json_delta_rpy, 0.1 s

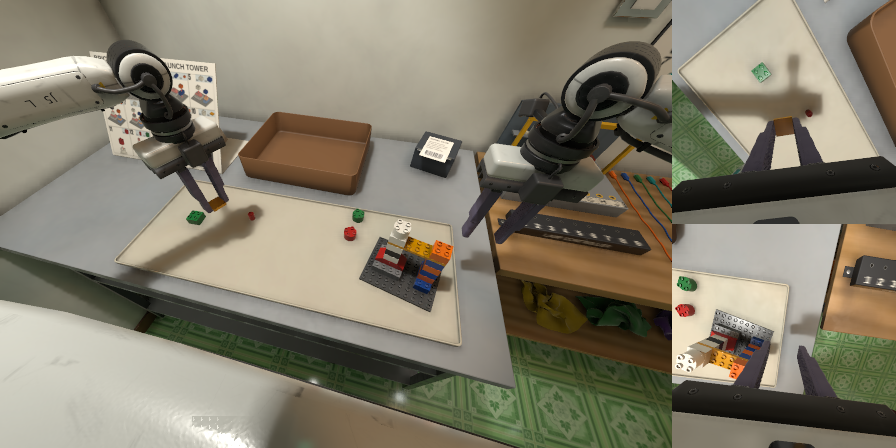R 469 -186 139, -1 1 -100, 0 -100 -1, 48. L 434 374 115, 0 1 -100, 91 -42 0, 31. Base. Head 14 52. Camera 143 18 499, 60 15 -78, 25 -97 0

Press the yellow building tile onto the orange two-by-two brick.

{"right": {"position": {"x": 4.8, "y": -22.6, "z": -12.8}, "rotation": {"roll": 0.2, "pitch": 0.1, "yaw": 1.9}}, "left": {"position": {"x": -0.9, "y": -28.5, "z": 5.6}, "rotation": {"roll": 0.2, "pitch": -0.1, "yaw": -4.4}, "grip": 0.00}}
